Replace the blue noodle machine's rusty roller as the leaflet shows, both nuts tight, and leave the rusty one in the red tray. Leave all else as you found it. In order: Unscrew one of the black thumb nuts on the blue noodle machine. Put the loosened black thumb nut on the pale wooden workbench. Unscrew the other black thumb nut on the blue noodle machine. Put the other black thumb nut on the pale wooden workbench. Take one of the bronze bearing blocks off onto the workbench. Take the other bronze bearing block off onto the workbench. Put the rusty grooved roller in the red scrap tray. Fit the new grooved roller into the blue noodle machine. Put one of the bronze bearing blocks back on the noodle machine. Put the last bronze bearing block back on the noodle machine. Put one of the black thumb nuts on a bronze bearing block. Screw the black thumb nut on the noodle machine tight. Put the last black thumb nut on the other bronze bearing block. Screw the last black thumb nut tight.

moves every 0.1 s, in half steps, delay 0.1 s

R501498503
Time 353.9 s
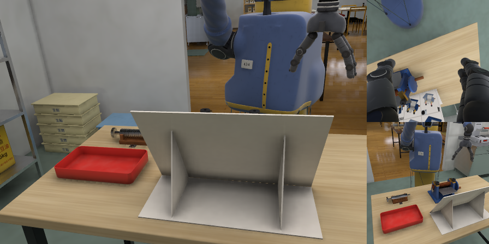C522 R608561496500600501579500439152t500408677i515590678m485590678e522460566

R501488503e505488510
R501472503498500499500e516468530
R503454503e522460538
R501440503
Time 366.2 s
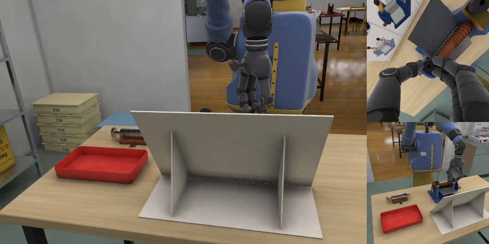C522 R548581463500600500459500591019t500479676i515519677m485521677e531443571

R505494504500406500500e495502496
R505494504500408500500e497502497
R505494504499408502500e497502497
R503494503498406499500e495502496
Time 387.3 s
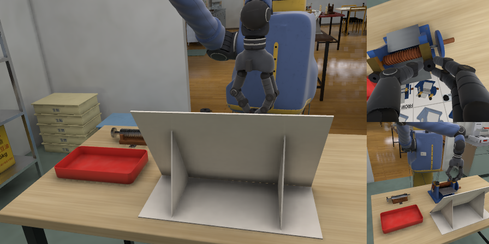C522 R547580464500600500589500455019t500479676i515521678m485520677e486474555

R504494501499404502500t500515494i500488496m500491497
R504494501500402500500e526472512
R504494499500402500500i500489496m500492497
R504494501497400501500t500514495i500490496e529470513
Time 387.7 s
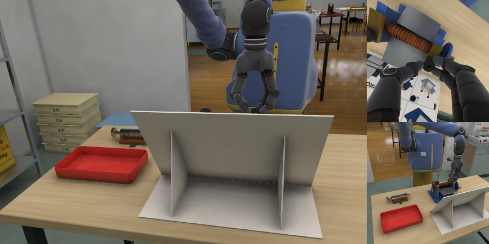C522 R547580463500600500596500528019t500479676i515521678m485520677e491467558

R504494501497398501500
R504494501499400502500t500513495m500493498
R504494501499398502500i500490497e538470514
R504494501500396500500
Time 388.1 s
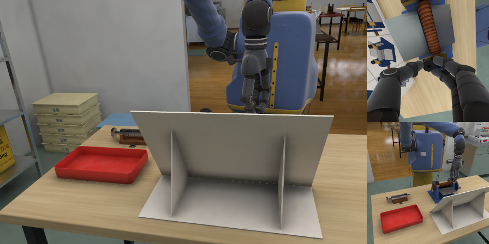C522 R548580463500600500548500587019t500479676i515521678m485520677e498460561

R504494501500396500500
R504494501499394502500e543472516
R503494503497396501500
R503494503498396499500i500491497m500494498e543474516
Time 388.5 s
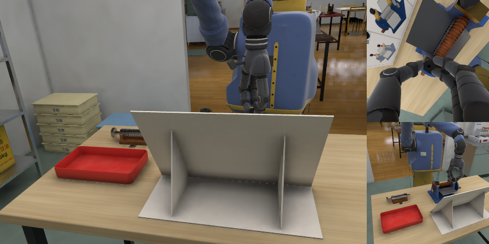C522 R548580463500600500470500595019t500479676i515521678m485520677e507453565

R501494503500394500500t500512496
R503494503499392502500
R501494503497390501500
R501494503498390499500
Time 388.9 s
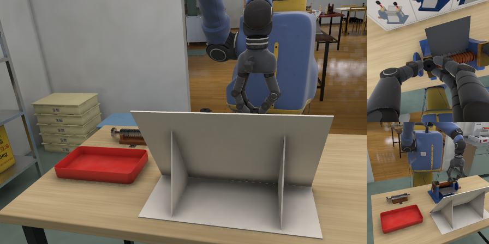C522 R548580463500600501415500553020t500479676i515521678m485520677e518447569

R501494503500392500500t500511496i500492497m500495498
R502494501499398502500
R502494501499406502500t500510496
R502494501500436500500e515498498
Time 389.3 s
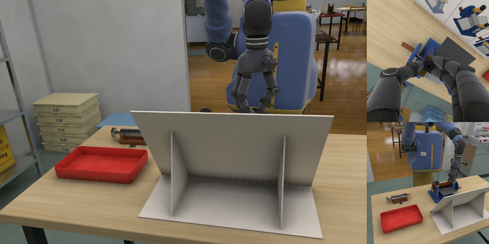C522 R548580464500600500407500463020t500478677i515521678m485520677e529443572

hold
R501494498498496499500t500511496
Rt500512495
Rt500512496
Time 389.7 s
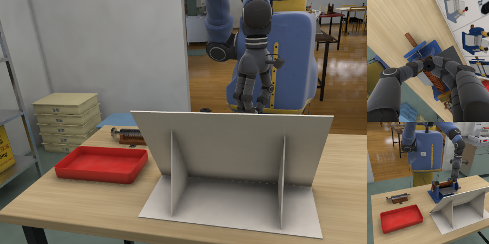C522 R548580464500600500422500438020t500478677i515521678m485520677e531442572

R503494499500504500500t500505498i500496499m500498499
R503494499500506500500t500499500i500501500m500501500e482508490
R503494499500520500500t500498500i500502500m500502500e460516488
R503496499500538500500t500497500i500503500m500503500e441524482
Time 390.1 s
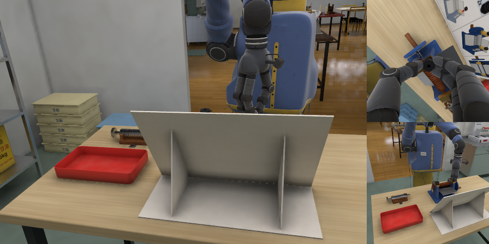C522 R548580464500600500421500439021t500477677i515522678m485521677e529443572

R503498499500564500500t500497500i500504500m500504500e436528478
R503498499500590500500t500494500i500506500m500506500
R504498499500604500500t500495499i500504500
R504498499500606500500
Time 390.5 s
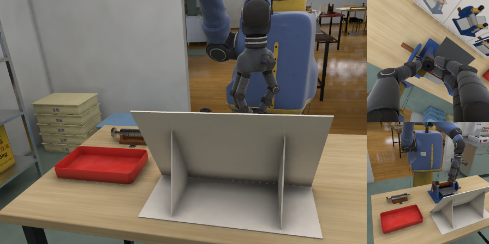C522 R548579463501600500401501483031t500472677i515526678m485525677e516447569

R504498501500606500500t500499500
R502500501502604501500t500501500
R502500501502604501500
R503500499500602500500m500500501e467532477
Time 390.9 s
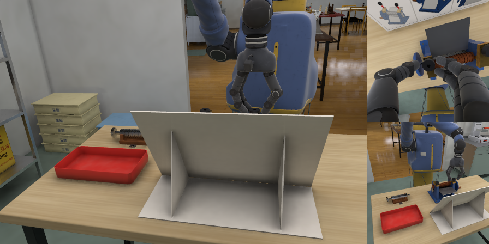C522 R548579463500600499415501552037t500469676i515528678m485528677e505454565

R503498499500602500500
R502498501500602500500
R501498503500602500500e471534478
R501498503501600498500
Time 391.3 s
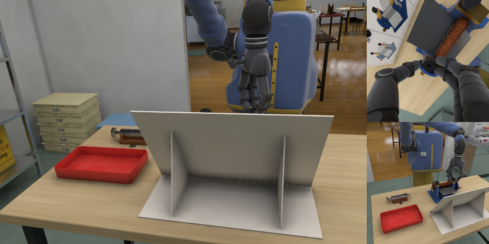C522 R548579463500600499487501599036t500470676i515528678m485528678e497461561

R501498503500600500500
R502500501502594501500e483530480
R502500501502586501500e495516488
R501498503500582500500
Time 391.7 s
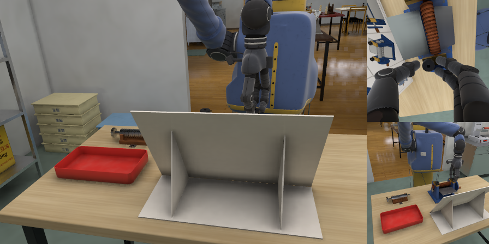C522 R548579463500600500559500581036t500470676i515528678m485528678e491468557

R503496503500586500500e483524486
R501498503501594498500
R504498501500598500500e483532482
R501500503502598501500
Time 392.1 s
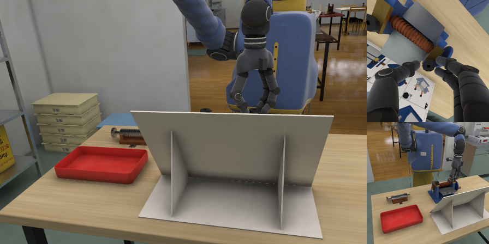C522 R547579463500600499597500526036t500470676i515528678m485528678e487472556

R503498503500598500500e484530485
R503498503500596500500
R503498503501594498500e486528485
R504500501501594498500
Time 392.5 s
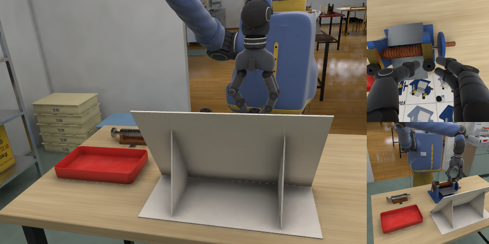C522 R547579464500600500588500453036t500470676i515528678m485528678e483478553

R506498502500594500500
R504498501500576500500e495520488
R504498501500538500500
R503496503500510500500
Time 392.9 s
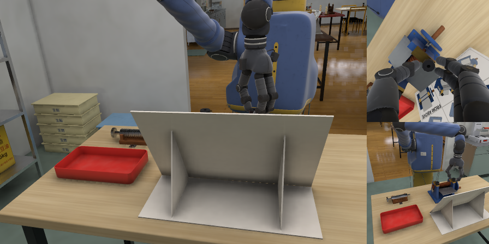C522 R548579464500600500539500408036t500470676i515528678m485528678e480483550

hold
hold
Rt500504500i500495500m500494500
hold
